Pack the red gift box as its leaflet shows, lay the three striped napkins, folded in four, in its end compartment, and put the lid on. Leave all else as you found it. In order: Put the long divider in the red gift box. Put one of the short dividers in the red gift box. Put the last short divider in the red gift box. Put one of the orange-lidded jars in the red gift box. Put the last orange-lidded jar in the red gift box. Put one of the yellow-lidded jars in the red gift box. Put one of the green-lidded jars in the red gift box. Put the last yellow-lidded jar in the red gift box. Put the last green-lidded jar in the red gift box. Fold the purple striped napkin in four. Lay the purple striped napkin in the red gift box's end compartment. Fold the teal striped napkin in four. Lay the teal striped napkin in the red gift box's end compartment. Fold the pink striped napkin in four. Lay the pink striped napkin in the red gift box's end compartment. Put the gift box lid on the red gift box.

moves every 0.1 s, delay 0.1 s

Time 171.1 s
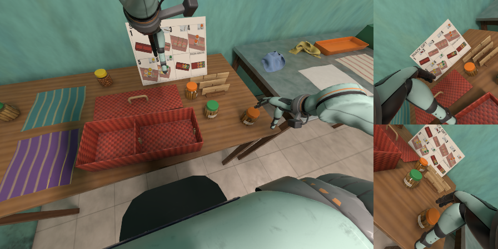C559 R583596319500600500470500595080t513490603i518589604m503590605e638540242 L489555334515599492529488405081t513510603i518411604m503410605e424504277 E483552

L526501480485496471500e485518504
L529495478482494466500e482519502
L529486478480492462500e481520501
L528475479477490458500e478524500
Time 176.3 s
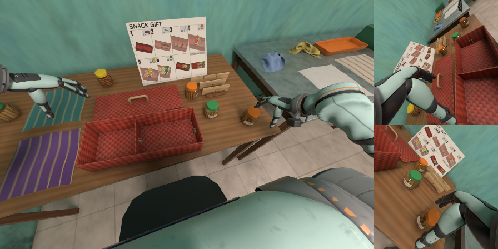C559 R582596321500600500470500595079t513494604i518585605m503586605e637566243 L423574308500600500439500421081t513510603i518411604m503410605e375559233 E483552

R492499520t500511500i500490500m500488500
R490499524500501500500t500511500i500489500m500488500
R488499528t500513500i500489500m500488500
R486500532t500511500i500489500m500489500
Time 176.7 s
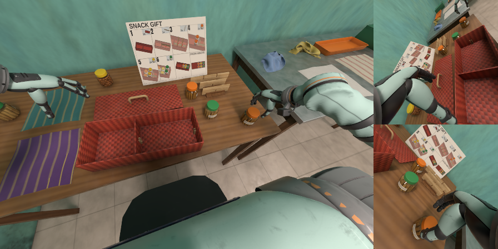C559 R579596330500600499470501596050t513508605i518571606m503570605e637562255 L423573308500600500439500421081t513510603i518411604m503410605e375559233 E483552

R485500535t500507499i500497499m500498499e492483541
R485499537501501501500t500499500i500498500m500499500e489487540
R485499539t500502500i500498500m500498500e485499541
R485499539502501500500t501512497i500490498m500494499e483515538
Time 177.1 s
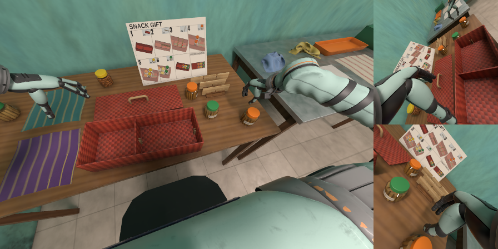C559 R572598346500600499471501596032t513518604i518562605m503563605e634554274 L423574308500600500439500421081t513510603i518411604m503410605e375560232 E483552

R484500539t499500500i500499500m500499500
R483499538t500499500i500501500m500500501
R483500538501501501500m500501501
R483500538
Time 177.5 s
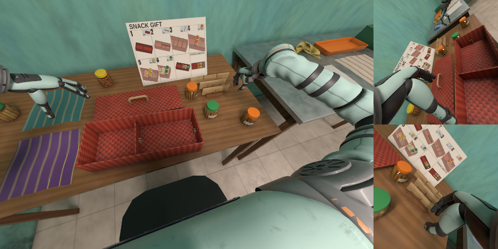C559 R565598363500600499472501596026t513520604i518559605m503560605e625561290 L423574308500600500439500421081t513510603i518411604m503410605e375559232 E483552

R483500538
R483501538501500500500
R483502538
R484503538
